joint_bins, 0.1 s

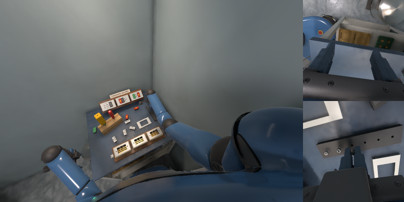R joints -5 33 57 0 -90 85, 627 -169 51, 0 0 -100, -99 -17 0, 8. L joints 35 -4 117 0 -113 -115, 341 400 94, 0 0 -100, 99 17 0, 72. Torso joints 750. Base. Camera 104 -22 851, 60 -18 -78, -28 -96 0

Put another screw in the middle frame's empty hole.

124 120 143 128 121 132 14 128 128 128 128 128 128 196 128 128 128 128
